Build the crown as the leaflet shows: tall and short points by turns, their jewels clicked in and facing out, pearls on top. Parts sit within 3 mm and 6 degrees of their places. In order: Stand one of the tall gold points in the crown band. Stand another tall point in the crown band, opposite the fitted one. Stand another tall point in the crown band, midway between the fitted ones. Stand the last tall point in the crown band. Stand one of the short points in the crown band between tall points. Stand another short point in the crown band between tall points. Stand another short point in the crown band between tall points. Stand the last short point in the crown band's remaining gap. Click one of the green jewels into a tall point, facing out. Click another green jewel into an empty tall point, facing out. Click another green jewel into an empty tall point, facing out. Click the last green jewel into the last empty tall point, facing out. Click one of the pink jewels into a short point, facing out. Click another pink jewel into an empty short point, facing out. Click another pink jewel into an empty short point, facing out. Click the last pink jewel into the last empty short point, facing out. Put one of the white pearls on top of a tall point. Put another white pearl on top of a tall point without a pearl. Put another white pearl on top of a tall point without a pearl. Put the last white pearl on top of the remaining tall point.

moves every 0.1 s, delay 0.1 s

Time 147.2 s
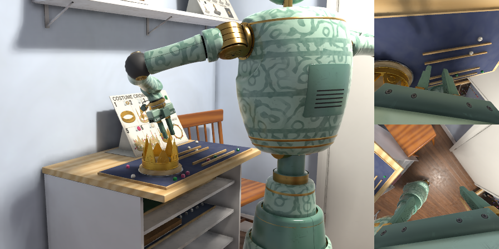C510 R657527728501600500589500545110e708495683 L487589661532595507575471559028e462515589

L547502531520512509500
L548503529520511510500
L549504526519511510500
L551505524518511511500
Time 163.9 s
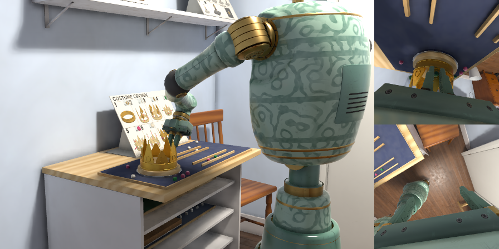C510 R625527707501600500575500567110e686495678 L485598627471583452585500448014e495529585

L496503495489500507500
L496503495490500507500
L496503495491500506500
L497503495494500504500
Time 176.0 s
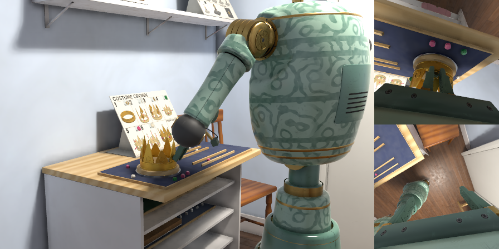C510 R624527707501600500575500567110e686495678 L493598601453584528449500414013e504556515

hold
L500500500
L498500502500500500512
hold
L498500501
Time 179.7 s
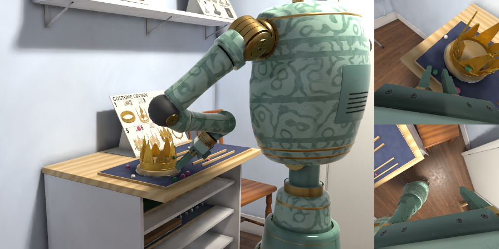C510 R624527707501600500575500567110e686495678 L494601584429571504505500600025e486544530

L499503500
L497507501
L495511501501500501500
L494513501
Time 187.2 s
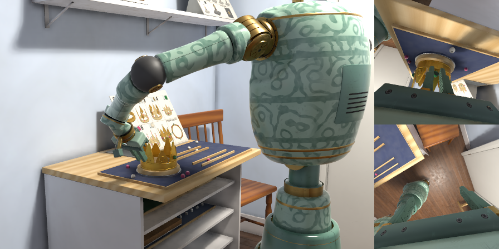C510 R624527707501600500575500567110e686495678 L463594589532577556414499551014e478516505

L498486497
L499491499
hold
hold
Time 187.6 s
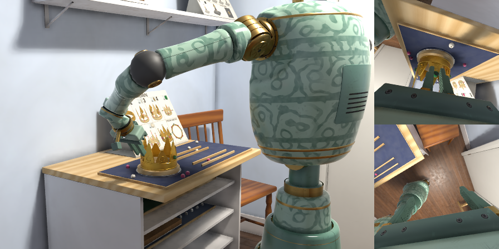C510 R624527707501600500575500567110e686495678 L463590589532577556414499551014e478514503

hold
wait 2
L501503500
L502508501500499500500
L502514502
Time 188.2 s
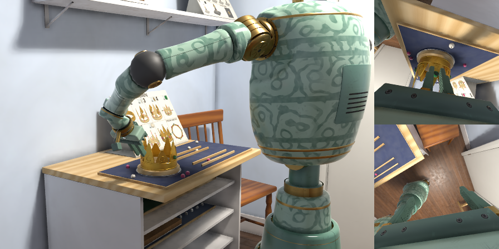C510 R624527707501600500575500567110e686495678 L463591589532577556414500551014e478514504

L503517504
L505515507
L506511508
L505505508
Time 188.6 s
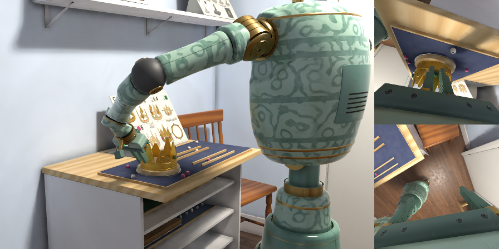C510 R624527707501600500575500567110e686495678 L465598591532576556414500550014e478519506

L504500508
L504498507
L504498506
L502499505
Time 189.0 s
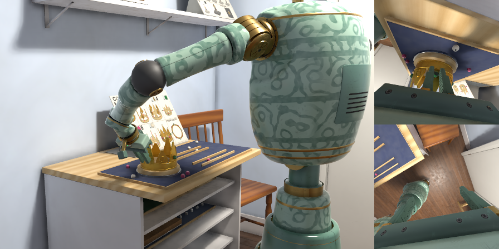C510 R624527707501600500575499567110e686495678 L466598595532577556413500550014e478520508

L499501502
L499502500
L501503500
L502502499
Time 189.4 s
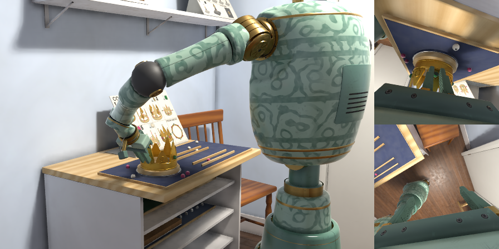C510 R624527707501600500575499567110e686495678 L466599596532577556413500550014e478521509

L503501499
L503500499
L502499499
L501499500
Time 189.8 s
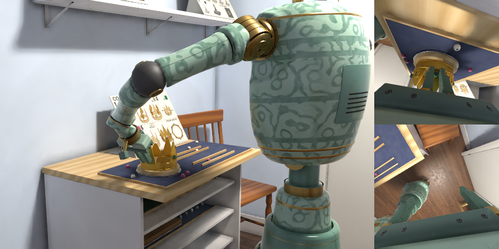C510 R624527707501600500575499567110e686495678 L467599595532577556413499550014e478520508

L500499501e498497503
L503500507
L506500511
L507500510497500501500
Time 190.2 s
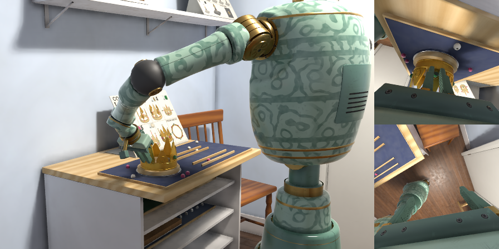C510 R624527707501600500575499567110e686495677 L467599596531577555413499550014e477520509

L506500509495500502500
L506500508495500503500
L504500506496500502500
L503500504502501498500
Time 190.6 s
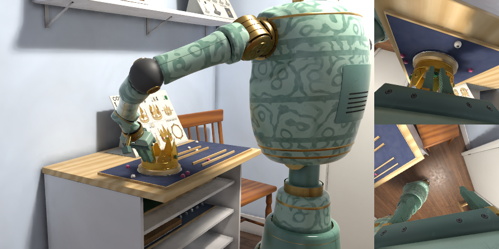C510 R624527707501600500575499567110e686495677 L468598597527582549413499549014e476519511

L503501505509501495500
L503501505511500494500
L503502505511499494500
L503502505509500495500
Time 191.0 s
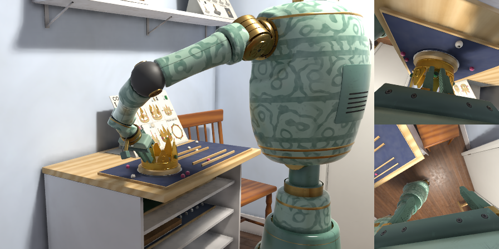C510 R624527707501600500575499567110e686495677 L468599597533574558413500550014e477521510

L503502504506500497500
L503501504498500501500
L503500504491500505500
L503500504493500504500
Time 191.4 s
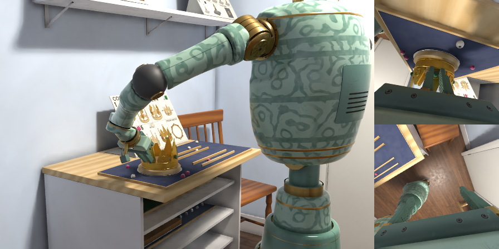C510 R624527707501600500575499567110e686495677 L468599598533575558413500550014e478521510

hold
hold
hold
L501500501499500500500
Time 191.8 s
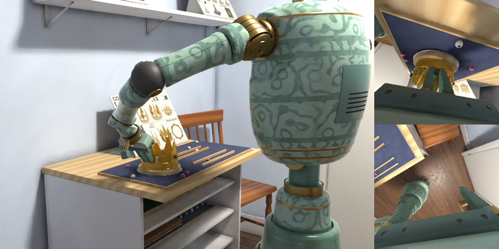C510 R624527707501600500575499567110e686495677 L468599598532576557413500550014e477521510

L500500499
L498500496
L496500493
L497500494
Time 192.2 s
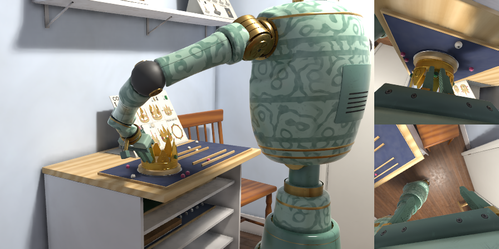C510 R625527707501600500575500566110e686495677 L467599597532576556413500550014e477520510

hold
hold
L500500500
L502500502500500500511
L502500502
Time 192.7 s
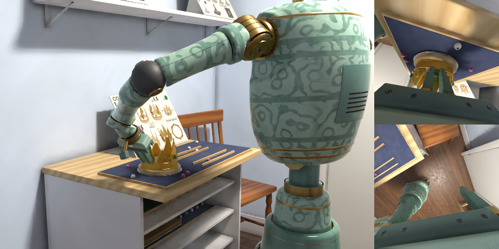C510 R625527707501600500575500567110e686495677 L467599596532576556413500550014e477520509

L501500502
hold
L500499499
L497493494499500501500
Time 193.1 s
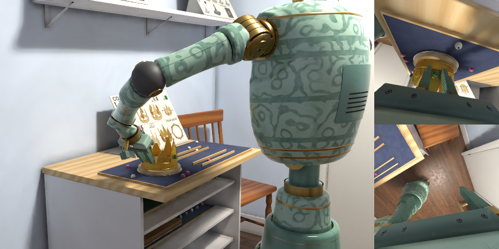C510 R624527707501600500575500567110e686495677 L468599597532576556413500550025e477521510

L495485488498501502500
L499476484495505508500
L506469483491510514503
L513468485487514517500
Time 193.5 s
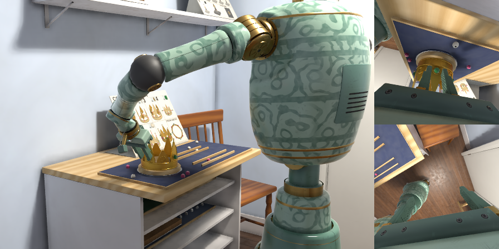C510 R624527707501600500575499567110e686495677 L467593592529580552415497553025e477515505

L519470489484517519500
L523472495484520519500
L528475502484522518500
L534479511486524515500e487504533
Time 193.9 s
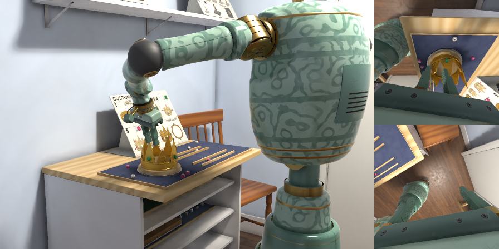C510 R625527707501600500575499567110e686495677 L474579588514595528433489573028e476507503

L538483519489526513500e486507544
L542489527492527511500e488511553
L544495533495526510500e491512560
L543501538498525509500e497515564
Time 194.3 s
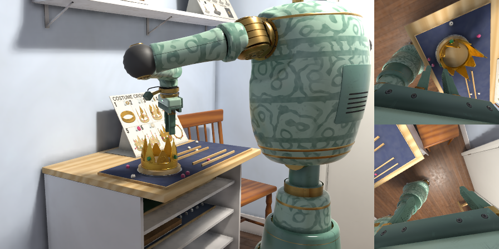C510 R624527707501600500575499567110e686495678 L490572595500600509467491594028e471510521

L541506540500524510500
L537511541502522512500
L534515541504521514500
L530519541505519517500
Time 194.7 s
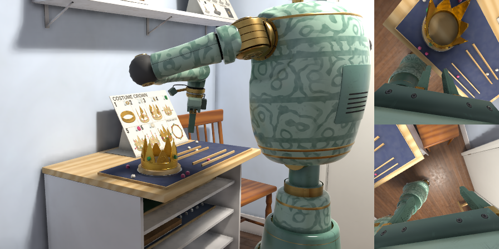C510 R624527707501600500575499567110e686496678 L508575613487599510504490599028e472517549

L527522540505518519500
L524524539505517520500
L521525537506515521500
L517526534506513522500
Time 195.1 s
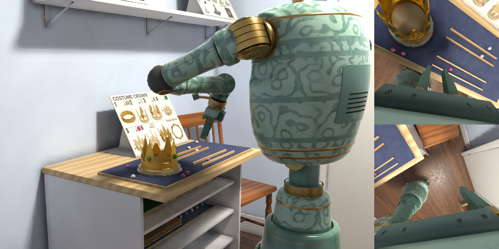C510 R624527707501600500575499567110e686496678 L520584631465591523534490593028e484526572

L514526531505511521500
L510524526503509517500
L506522520502506513500
L501518512502503507500
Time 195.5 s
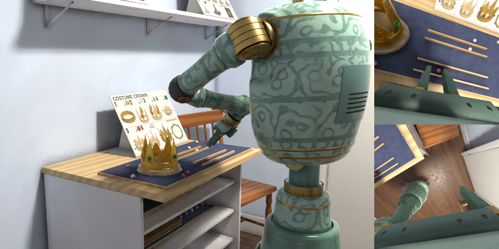C510 R625527707501600500575499567110e686496678 L526595645444575536552498586028e500534586

L498514505501502502500
L497508501
hold
hold
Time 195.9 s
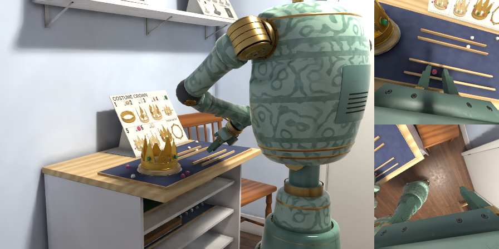C510 R624527707501600500575499567110e686496678 L526601649441571539555500584028e504536588

L500500499
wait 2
L499503500
L497506500501499501500
L496510501
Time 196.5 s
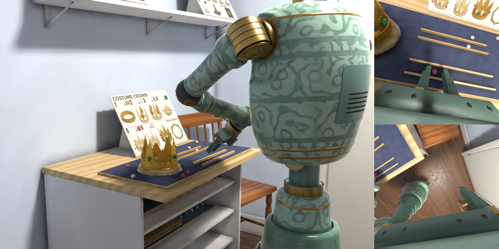C510 R624527707501600500575500567110e686496678 L526602649441571539555500584028e504536588

L495513502
L495513502
L496512502
L498509501
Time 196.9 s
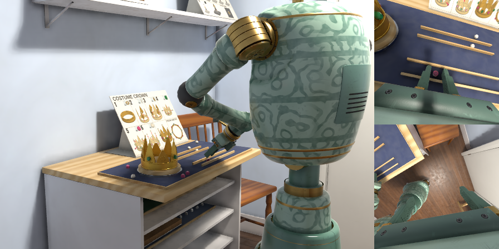C510 R624527707501600500575500567110e686496678 L524607650440570539554500584028e506538588

L499505500
L499502500
hold
hold
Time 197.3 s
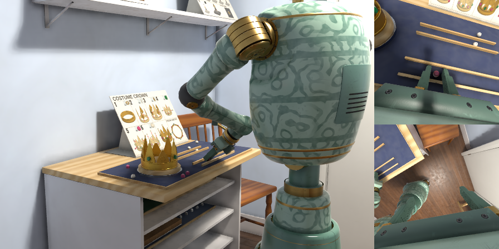C510 R624527707501600500575500567110e686496678 L523610650440570539554500584028e507538588

L500499500500500500472
hold
hold
hold
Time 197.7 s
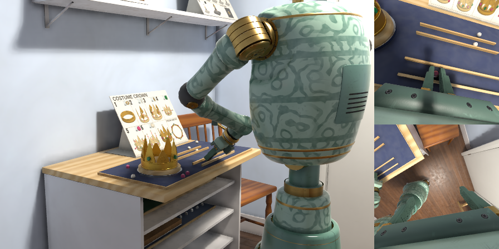C510 R624527707501600500575500567110e686496678 L523610650440570539554500584014e507538588

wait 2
L500490500500501500500
L499481498497502501500
L496477493488508505500
L493477488480515509500
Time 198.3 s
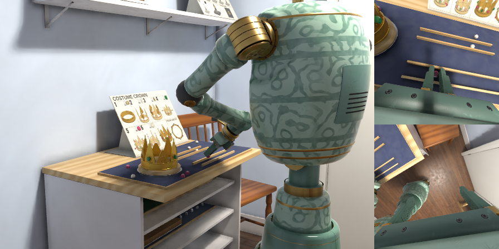C510 R624527707501600500575500567110e686496678 L523605649440571538557504582014e505537587

L491482485473519511500
L490487484469522512500e493478509
L491490484468523511500
L491491484468523510500
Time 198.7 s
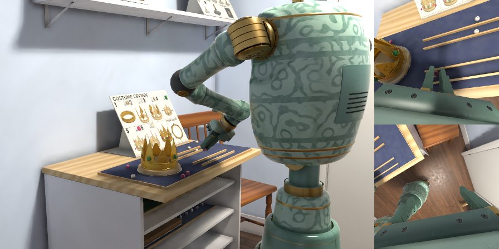C510 R624527707501600500575500567110e686495678 L519597643438574527574543551014e500528590

L491492485467523509500
L491493485467523508500
L492493485467524506500
L492493485467524505500
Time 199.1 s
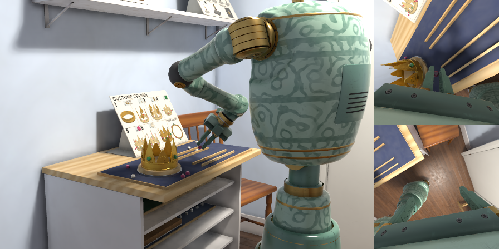C510 R624527707501600500575500567110e686495678 L515594637435575513575566496014e498521592

L491494485467523503500
L491494486467523502500
L491495485467523501500
L491495484467523500500
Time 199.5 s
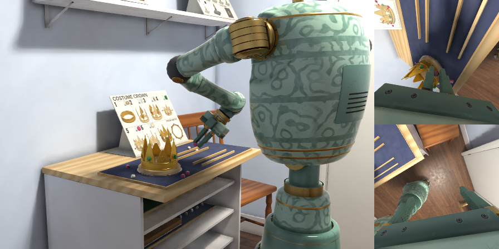C510 R624527707501600500575500567110e686495678 L511591630434575498560552440014e496517593

L490495484468522499500
L490495485470520498500
L489497487475516498500
L489498489481512498500
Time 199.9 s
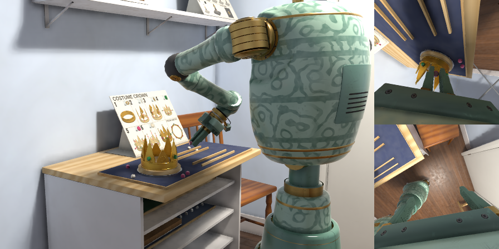C510 R624527707501600500575500567110e686495678 L507589624432572485535514408014e495515592

L489500491489507499500
L489502494495503500500
L493502497
hold
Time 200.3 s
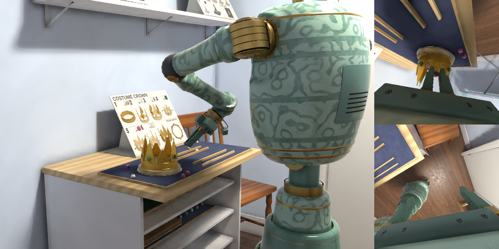C510 R624527707501600500575500567110e686495678 L502590620432570481527500404014e492516590

hold
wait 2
L500503500501500498500
L499507500502500497500e496511490
L497513499502500496500e495516487
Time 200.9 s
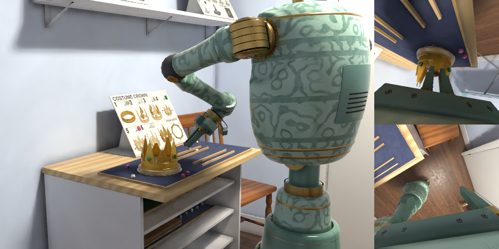C510 R624527707501600500575500567110e686495677 L502591620433572481527500404014e491518587

L496518499502500495500
L494516498502500496500
L491510498
L491505497501500499500
